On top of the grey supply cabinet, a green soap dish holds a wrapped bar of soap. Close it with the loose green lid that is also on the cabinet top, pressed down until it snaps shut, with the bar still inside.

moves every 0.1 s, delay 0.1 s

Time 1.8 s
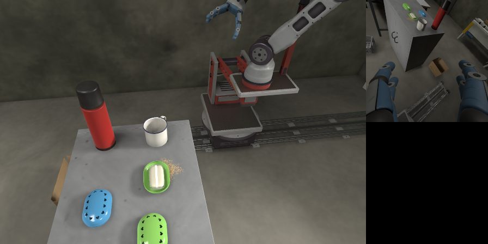C543 R545612531443558442418461542126t518426647i518574647m482574647r482426647e660567516

hold
B500497500
B500489500
B500478500
B500466500
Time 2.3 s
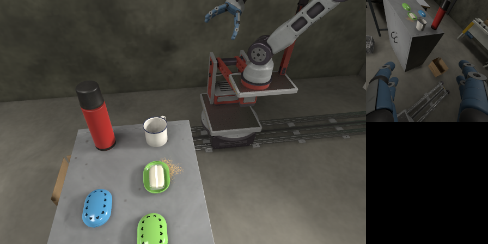C543 R543612531443558442418461542126t518426647i518574647m482574647r482426647e658567516

B500456500
B500447500
B500440500
B500435500
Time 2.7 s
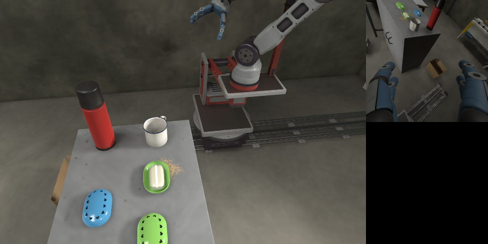C543 R520612528443558442418461542126t518426647i518574647m482574647r482426647e635567513

B500432500
B500431500
B500431500
B500434501
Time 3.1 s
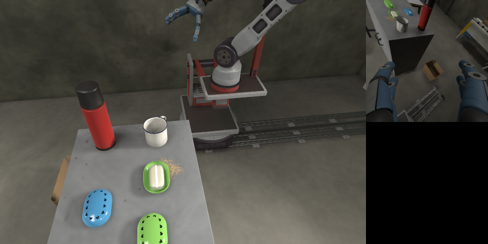C543 R495612525443558442418461542126t518426647i518574647m482574647r482426647e613567511

B500438501
B500445500
B500452500
B500462500
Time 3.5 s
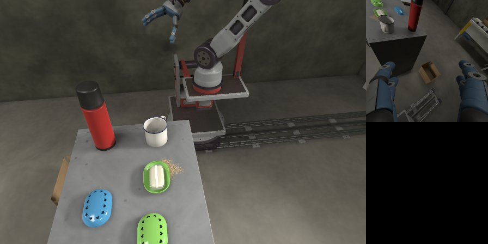C543 R470612522443558442418461542126t518426647i518574647m482574647r482426647e587567508

B500472500
B500484500
hold
hold
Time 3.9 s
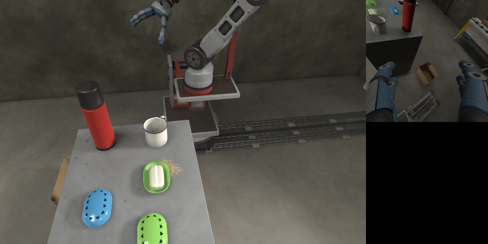C543 R460612521443558442418461542126t518426647i518574647m482574647r482426647e575566506

R493501504t500501500 B500500500
R484502508500499499500t500504500i500496500m500496500r500504500
R470506514500497498500t500507500i500493500m500493500r500507500
R459511518500496497500t500510500i500490500m500490500r500510500
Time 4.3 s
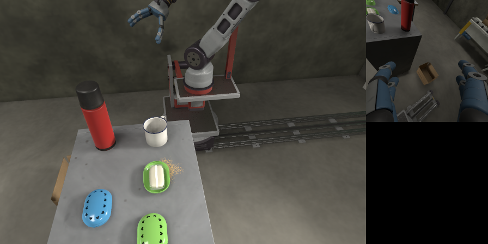C543 R456612523444559441417462541126t518429647i518571647m482571647r482429647e572564509

R452518519500495497500t500511503i500484504m500484504r500516504
R452522515500495497500t500498500i500501500m500501500r500499500
R453525504500494496500t500498499i500501499m500501499r500499499
R455526491501494496500t500498498i500503497m500503497r500497497
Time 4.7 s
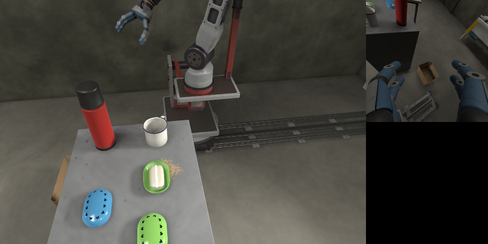C543 R436620529451561437413466535110t518436648i518562649m482562649r482438649e548550526

R462523474501494496500t500504500i500498500m500498500r500502500
R472517459500494496500t500524502i500467501m500467501r500533501
R485509449500494496500t500501500i500500499m500500499r500500499
R495503445500494496500i500506498m500506498r500494498
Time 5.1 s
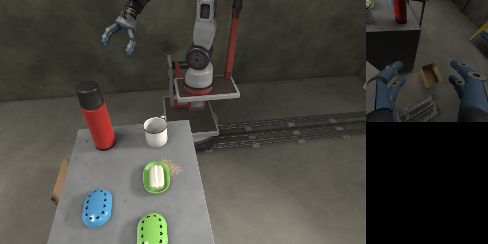C543 R422629514463565433407473525081t518449649i518546649m482546649r482454649e527546540

R504500444500494496500
R509499444500494496500r500492499
R513498445500494496500
R516497446500494496500
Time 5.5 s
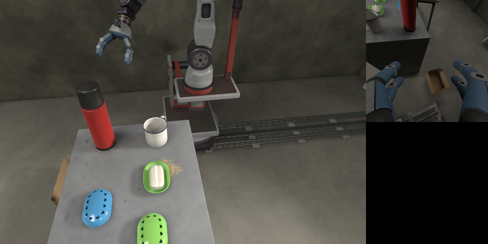C543 R425629491473567431404479516108t518437647i518562646m482562646r482438647e526546541

R520498447499494496500i500501500m500501500
R523498448499494496500
R526497450499495496500
R528497451500495496500
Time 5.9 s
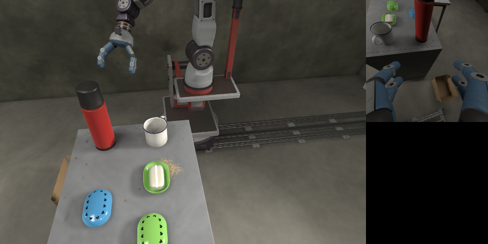C543 R433629472482569430402484509109t518437647i518563646m482563646r482437647e525546542

R531497452500494496500
R532497454499494496500
R534496456499495497500
R536497457499495497500
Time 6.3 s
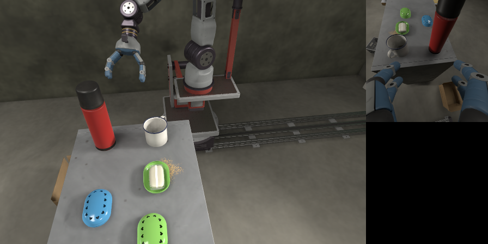C543 R446628452491569429401489502109t518437647i518563646m482563646r482437647e524546542

R536497456500495496500
R533496455500495496500
R530496453499495497500
R527497452499496497500
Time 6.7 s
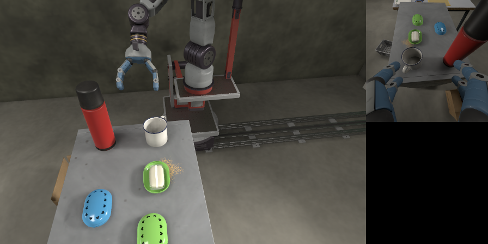C543 R461627434499570429400494495109t518437647i518563646m482563646r482437647e521545541

R522498449500496497500
R517499447500496497500
R511502445499496497500
R507504445499496498500
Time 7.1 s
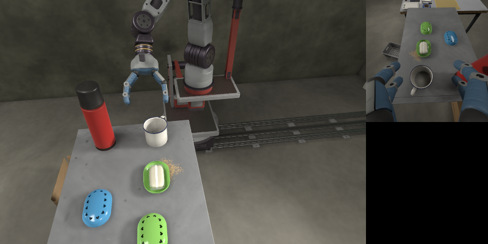C543 R470626412506570429401498490109t518437647i518563646m482563646r482437647e515546531

R503507444
R502509445
R502511445
R504512446
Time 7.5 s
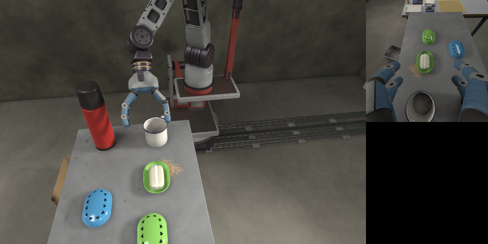C543 R472630386509570429401500487109t518437647i518563646m482563646r482437647e505552509

R508515447
R510516450
R510515458
R509512467
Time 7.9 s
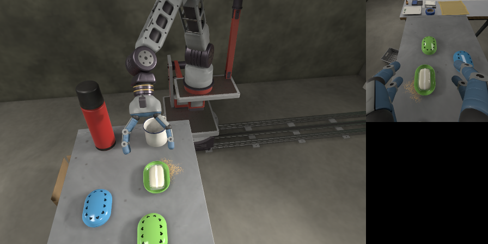C543 R475635368509570429401500487109t518437647i518563646m482563646r482437647e502558495

R507508477
R505506486
R502503494
hold
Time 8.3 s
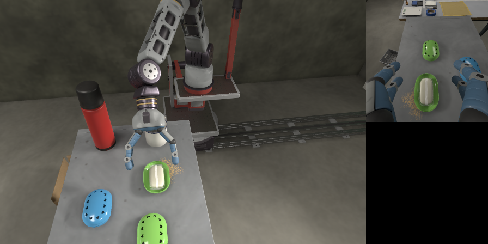C543 R478639359509570429401500487109t518437647i518563646m482563646r482437647e502562487

hold
hold
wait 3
R500501493
R500504484
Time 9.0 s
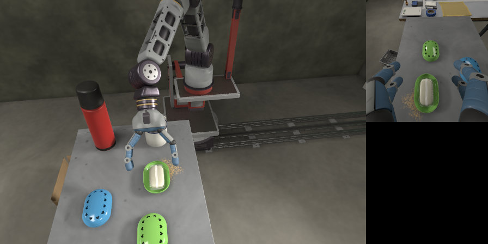C543 R478639358509570429401500487109t518437647i518563646m482563646r482437647e502563486

R501509471
R501511460
R501514452500501499500
R500514451
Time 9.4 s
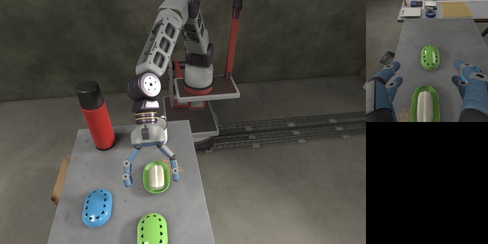C543 R478643345509570429401500487109t518437647i518563646m482563646r482437647e500569477

R500515452499501500500
R501516454
R501516461
R500514471
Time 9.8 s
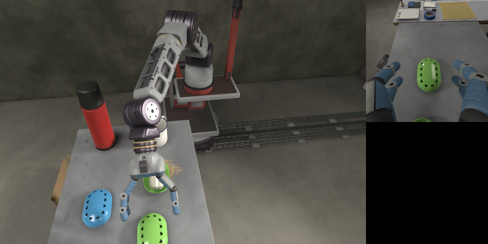C543 R479649326509570429401500488109t518437647i518563646m482563646r482437647e498585461

R500510481
R500508489
R500504495
hold
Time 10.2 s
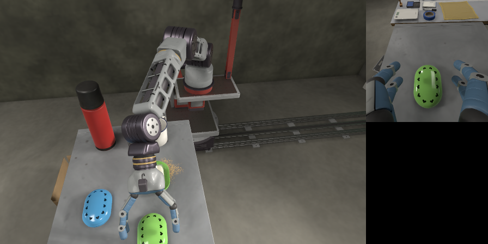C543 R479653319509570429401500488109t518437647i518563646m482563646r482437647e498596453

hold
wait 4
R500506501t500504500i500496500m500496500r500503500
R500513502t500507500i500493500m500492500r500507500
R499521502t500510500i500490500m500490500r500510500
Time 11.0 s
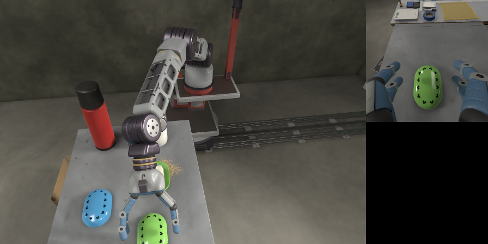C543 R479655319509569429401500488106t518439647i518561646m482561646r482438647e497596453

R499524501t500509500i500489500m500489500r500511500
R500520501500501500500t500507500i500488500m500489500r500511500
R501512500t500505500i500488500m500488500r500511500
R500505500t500505500i500489500m500489500r500512500
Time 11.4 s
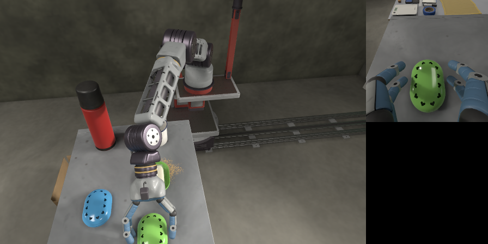C543 R478663319509569429401500488084t518449647i518550646m482550646r482450647e497598452

R500503500t500506500i500495500m500495500r500505500
Rt500507500i500496500m500500501r500499500
Rt500503500i500499500m500499500r500501500
Rt500498500i500494500m500493500r500507500
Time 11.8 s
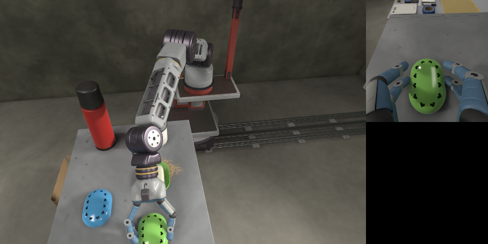C543 R479664319508569428401500489067t518457647i518540646m482545647r482454647e497598452

Rt500502500i500487499m500485499r500514499
Rt500508499i500481497m500479497r500521497
Rt500509499m500479497r500521497
hold
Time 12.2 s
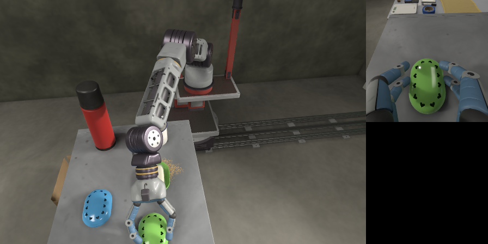C543 R479664319508569428401500489048t518461646i518526645m482542647r482457646e497598452

Rt500499500i500515502m500496500r500506500
R500499500i500517503m500496500r500506500
R500493502m500495500r500507500
R500485505m500493500r500508500
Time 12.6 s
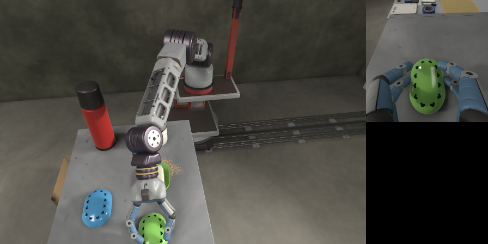C543 R479664319508569428401500489053t518463646i518532646m482543647r482457646e497598452

R499474514m500492500r500509500
R499469524m500491500r500510500
R500471536502500500500m500490500r500511500
R500481545504500501500m500489499r500512500
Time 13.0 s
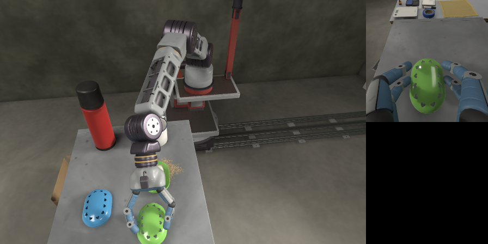C543 R478655325508569428401500489060t518462646i518538647m482543647r482457647e498590458

R500490550506500501500m500488499r500512499
R500497551507500500500m500487499r500513499
R500503550507500500500m500486499r500514499
R500505548506500501500m500485498
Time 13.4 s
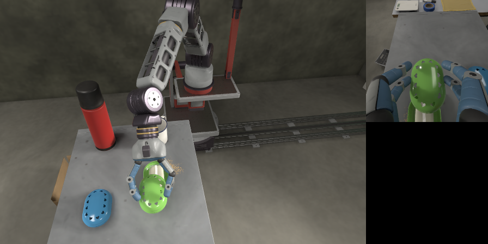C543 R478650347508575434401500489060t518462646i518538647m482543647r482458647e500571475

R500507540505500501500m500484498r500515498
R500509531504500500500r500515498
R500509520m500483498r500516498
R500506511r500517498
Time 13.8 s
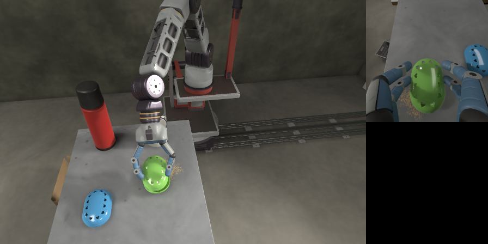C543 R478653362507578438401500489060t518462646i518538647m482542647r482458647e501566482

R500504505m500482497r500517497
Rm500481497r500518497
R499500500m500480497
Rr500520497
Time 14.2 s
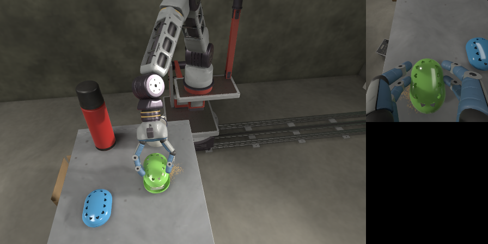C543 R478655365507579439401500489060t518462646i518538647m482542647r482458647e501565483

Rm500479497
Rm500478497r500522497
Rm500477496r500523496
Rr500524496
R501501500m500476496r500525496
R501506499m500475496r500526495
R501511499m500474495r500527495
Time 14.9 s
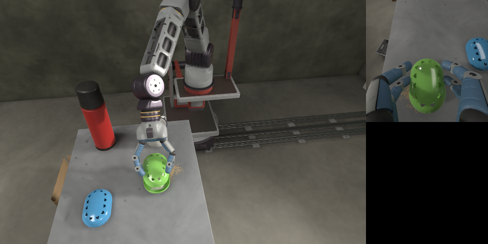C543 R478655365507579439401500489060t518462646i518538647m482543647r482457647e501565483

R501511499m500473495
R501507498r500528494
R500503497m500472495r500529494
R500501497499500500500m500471494r500530493
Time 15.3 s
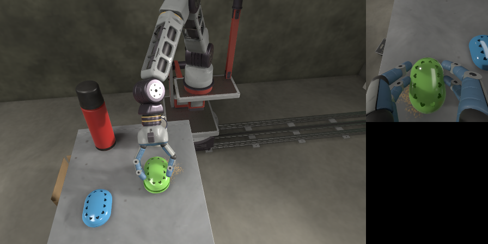C543 R478659364507579439401500489060t518462646i518538647m482543647r482457647e501566481

R500501497498499500500m500470494r500531493
R501502498497499499500r500532493
R501502499495500499500m500469494
R500502500495500499500m500468493r500533492
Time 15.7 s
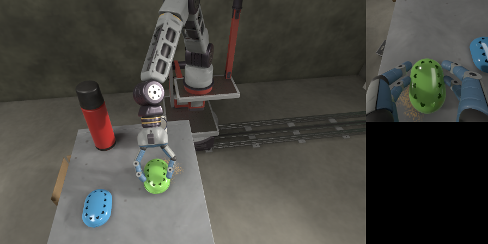C543 R478659363508577436401501488060t518462646i518538647m482543647r482457647e500567481

R500503500495500500500m500467493r500534492
R499503500495500500500r500535492
R500503501495500500500m500466492
R499503501496500499500m500465492r500536491
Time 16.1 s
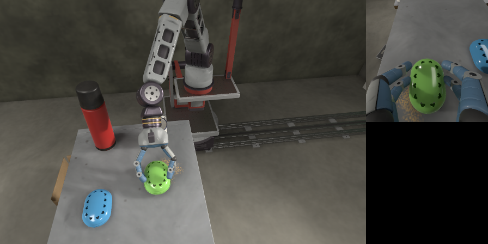C543 R478660362508571431401500488060t518462646i518538647m482543647r482457647e500566481

Rr500537491
R500501500m500464491
Rm500463491r500538490
Rr500539490
Rm500462490r500540489
Rm500461490
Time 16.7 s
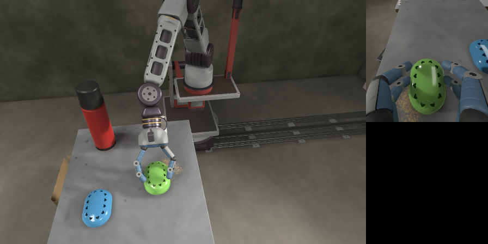C543 R478661363509569429401500488060t518462646i518538647m482543647r482457646e500566482

R500502500m500460489r500541489
R500506500
R500510500m500459489r500542489
R500514500
R500516500m500458489
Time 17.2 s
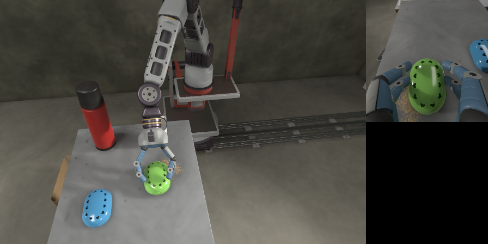C543 R478661363509569428401500488060t518462646i518538647m482543646r482457646e500566481

R500517500r500543489
R501518500
hold
hold
hold
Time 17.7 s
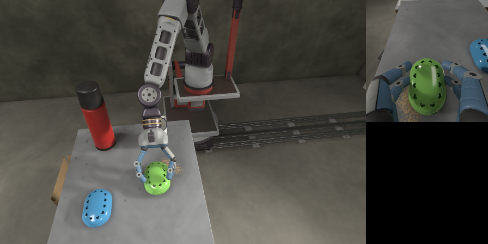C543 R478661363508569428401500488060t518462646i518538647m482543646r482457646e500567481

R500510500501500500500t500495501i500505500m500462491r500539491
R500503500t500491500i500509500m500465492r500536492
R500501500t500489500i500511500m500469494r500532494
R500500500t500489500i500512500m500474497r500527497
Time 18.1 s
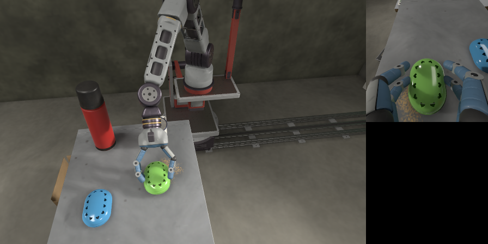C543 R478661363508569429401500488072t518456647i518544647m482543646r482457646e500566482

Rt500489500i500512500m500479499r500522499
R500500501t500489500i500512500m500485501r500516501
R500500501t500489500i500512500m500492503r500509503
R500500501t500492500m500496503r500505503
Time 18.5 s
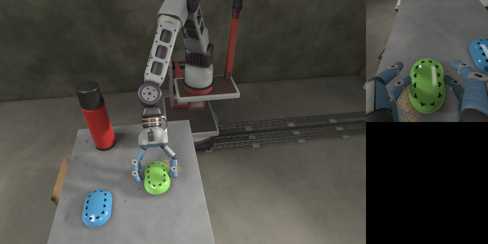C543 R478660363508569428401500488104t518440647i518560647m482544649r482456649e500566482

Rm500499502r500501502
R500501500m500503501r500498501
R500501500m500506500r500494500
Rm500509499r500491499
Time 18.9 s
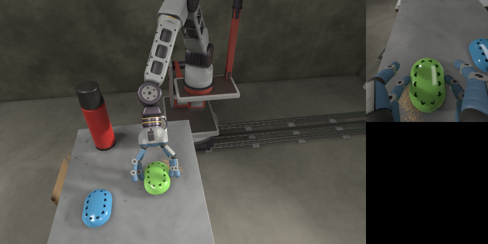C543 R478661363508569429401500488112t518436647i518564647m482547651r482453651e500566482

Rm500514497r500487498
Rm500513497r500486497
Rm500510497r500489497
Rm500506498
